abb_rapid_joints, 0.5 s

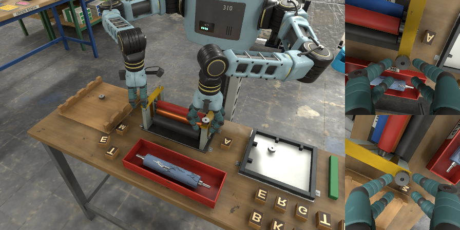R joints 88 32 -84 87 -92 94 -156, 519 -128 962, 0 0 -100, 86 51 0, 32, tips 18 -24 131, 19 24 131, -19 24 131, -19 -24 131. L joints 81 29 -74 85 -99 100 157, 525 122 962, 0 0 -100, -24 97 0, 33, tips 19 25 131, 19 -25 131, -19 -24 131, -19 24 131. Torso joints 680. Base. Camera 1025 273 1469, -65 -35 -67, -46 89 -1
T_ROB_R: MoveAbsJ [87.8,32.3,-84.1,87.0,-92.2,94.4,-155.8], vmax, fine, tool0;
T_ROB_R: g_MoveTo 32.0;
T_ROB_R: Set_thumb [18.3,-23.9,131.1];
T_ROB_R: Set_index [18.6,24.3,130.9];
T_ROB_R: Set_middle [-18.6,23.7,130.7];
T_ROB_R: Set_ring [-18.6,-23.7,130.6];
T_ROB_L: MoveAbsJ [80.8,29.3,-74.4,84.7,-99.3,100.1,157.4], vmax, fine, tool0;
T_ROB_L: g_MoveTo 32.9;
T_ROB_L: Set_thumb [18.8,24.6,131.2];
T_ROB_L: Set_index [18.6,-24.5,131.1];
T_ROB_L: Set_middle [-18.6,-23.9,130.7];
T_ROB_L: Set_ring [-18.6,23.8,130.7];
Set_torso [679.8];
Set_base [0.0,0.0,0.0];

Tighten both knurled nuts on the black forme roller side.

T_ROB_R: MoveAbsJ [87.8,32.1,-84.2,86.7,-92.4,94.3,-159.8], vmax, fine, tool0;
T_ROB_R: g_MoveTo 21.8;
T_ROB_R: Set_thumb [18.3,-18.9,131.1];
T_ROB_R: Set_index [18.6,16.8,130.9];
T_ROB_R: Set_middle [-18.6,16.2,130.7];
T_ROB_R: Set_ring [-18.6,-16.2,130.6];
T_ROB_L: MoveAbsJ [80.6,29.4,-74.2,84.7,-99.3,100.2,161.0], vmax, fine, tool0;
T_ROB_L: g_MoveTo 23.4;
T_ROB_L: Set_thumb [18.8,20.5,131.2];
T_ROB_L: Set_index [18.6,-20.0,131.1];
T_ROB_L: Set_middle [-18.6,-20.4,130.7];
T_ROB_L: Set_ring [-18.6,20.3,130.7];
Set_base [0.1,0.0,0.0];
